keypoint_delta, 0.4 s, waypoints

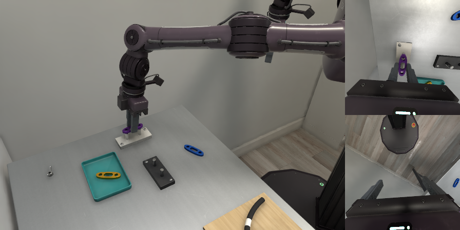R 340 425 924, 0 100 0, -37 0 -93, 110. L -127 582 710, -11 99 -6, 51 0 -86, 21. Camera 641, 0 60 80, 100 0 0

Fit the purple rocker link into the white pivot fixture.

R500500500500500501500500501 L500503499490500518511500482
